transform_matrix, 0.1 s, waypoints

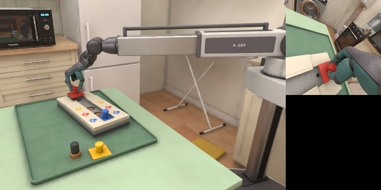R 853 -382 88, 0 1 -100, 86 -52 -1, 16, tips 14 31 121, 24 62 123, 7 62 121, -8 29 64, -17 31 56. Camera 886 648 470, -31 -87 -38, -94 33 2
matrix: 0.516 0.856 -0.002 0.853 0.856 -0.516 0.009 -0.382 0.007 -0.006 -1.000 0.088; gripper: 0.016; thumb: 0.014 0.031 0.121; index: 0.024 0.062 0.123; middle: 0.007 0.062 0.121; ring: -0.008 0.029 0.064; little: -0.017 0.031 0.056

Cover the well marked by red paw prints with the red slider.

matrix: 0.510 0.860 -0.036 0.851 0.860 -0.510 -0.009 -0.381 -0.027 -0.026 -0.999 0.077; gripper: 0.001; thumb: 0.017 0.043 0.117; index: 0.022 0.052 0.120; middle: 0.007 0.059 0.120; ring: -0.009 0.029 0.063; little: -0.017 0.031 0.057
